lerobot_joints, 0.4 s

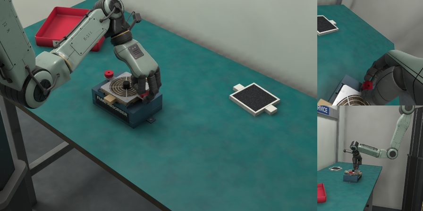R joints 19 7 96 -38 -110 93, 435 -253 100, 0 -1 -100, -55 -83 0, 21, tips 20 35 149, 31 75 151, 8 75 150, -14 48 80. Torso joints 834. Base. Camera -693 -530 992, 76 16 -63, 21 -98 1
{"j1.pos": 18.8, "j2.pos": 7.3, "j3.pos": 96.5, "j4.pos": -38.5, "j5.pos": -109.7, "j6.pos": 93.5, "grip.pos": 18, "thumb_x.pos": 19.8, "thumb_y.pos": 35.0, "thumb_z.pos": 149.2, "index_x.pos": 30.9, "index_y.pos": 75.5, "index_z.pos": 150.5, "middle_x.pos": 8.1, "middle_y.pos": 75.3, "middle_z.pos": 150.4, "ring_x.pos": -13.6, "ring_y.pos": 48.3, "ring_z.pos": 79.9, "t1.pos": 833.8, "forward.pos": 0.0, "left.pos": 0.0, "turn_left.pos": 0.0}

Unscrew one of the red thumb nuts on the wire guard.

{"j1.pos": 19.1, "j2.pos": 6.8, "j3.pos": 97.1, "j4.pos": -38.0, "j5.pos": -109.2, "j6.pos": 92.3, "grip.pos": 3, "thumb_x.pos": 23.5, "thumb_y.pos": 67.5, "thumb_z.pos": 135.8, "index_x.pos": 28.3, "index_y.pos": 61.0, "index_z.pos": 144.2, "middle_x.pos": 7.0, "middle_y.pos": 62.0, "middle_z.pos": 143.4, "ring_x.pos": -13.6, "ring_y.pos": 48.4, "ring_z.pos": 74.6, "t1.pos": 833.7, "forward.pos": 0.2, "left.pos": 0.0, "turn_left.pos": 0.0}
